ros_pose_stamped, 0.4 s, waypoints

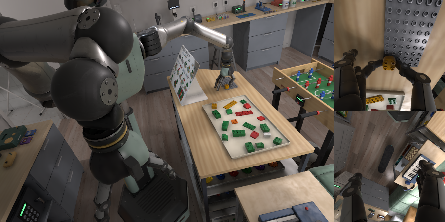R 631 -264 1284, 0 0 -100, 0 100 0, 126, tips 0 -75 145, 23 74 147, 0 74 147, -23 74 147. L 157 759 830, 1 -2 -100, 56 83 -1, 25, tips 0 22 144, 23 -77 145, 0 -20 146, -23 -77 145. Base. Camera 870 -324 1631, -65 47 -60, 68 71 -17
right_pose: {position: {x: 0.6312, y: -0.2636, z: 1.2840}, orientation: {x: 0.000, y: 1.000, z: 0.000, w: 0.001}}
right_gripper: {position: 0.1261}
right_thumb: {thumb_x: 0.0000, thumb_y: -0.0753, thumb_z: 0.1451}
right_index: {index_x: 0.0230, index_y: 0.0736, index_z: 0.1467}
right_middle: {middle_x: 0.0000, middle_y: 0.0736, middle_z: 0.1467}
right_ring: {ring_x: -0.0230, ring_y: 0.0736, ring_z: 0.1467}
left_pose: {position: {x: 0.1574, y: 0.7586, z: 0.8299}, orientation: {x: 0.290, y: 0.957, z: -0.006, w: 0.007}}
left_gripper: {position: 0.0249}
left_thumb: {thumb_x: 0.0000, thumb_y: 0.0221, thumb_z: 0.1439}
left_index: {index_x: 0.0230, index_y: -0.0775, index_z: 0.1451}
left_middle: {middle_x: 0.0000, middle_y: -0.0204, middle_z: 0.1459}
left_ring: {ring_x: -0.0230, ring_y: -0.0775, ring_z: 0.1451}
base: {forward: 0.0000, left: 0.0000, turn_left: 0.000}

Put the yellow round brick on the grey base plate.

right_pose: {position: {x: 0.6312, y: -0.2629, z: 1.2841}, orientation: {x: 0.000, y: 1.000, z: 0.000, w: 0.001}}
left_pose: {position: {x: 0.1563, y: 0.7587, z: 0.8219}, orientation: {x: 0.290, y: 0.957, z: -0.008, w: 0.009}}
left_gripper: {position: 0.0102}
left_thumb: {thumb_x: 0.0000, thumb_y: 0.0006, thumb_z: 0.1349}
left_index: {index_x: 0.0230, index_y: -0.0771, index_z: 0.1453}
left_middle: {middle_x: 0.0000, middle_y: 0.0144, middle_z: 0.1289}
left_ring: {ring_x: -0.0230, ring_y: -0.0771, ring_z: 0.1453}
